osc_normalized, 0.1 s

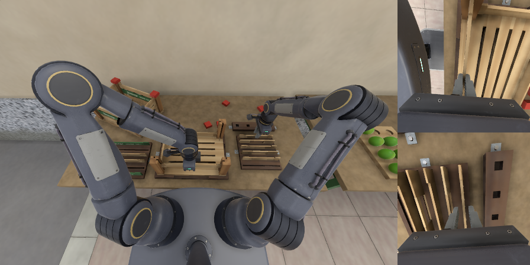R 502 -339 51, 0 1 -100, 100 0 0, 24. L 284 40 111, 0 0 -100, 100 0 0, 5. Base. Camera 44 0 746, 56 1 -83, 1 -100 0

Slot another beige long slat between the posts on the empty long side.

[0.001, 0.000, -0.032, 0.000, 0.000, 0.000, 0.57, -0.001, -0.001, -0.099, 0.000, 0.000, 0.000, 1.00, 0.000, 0.000, 0.000]
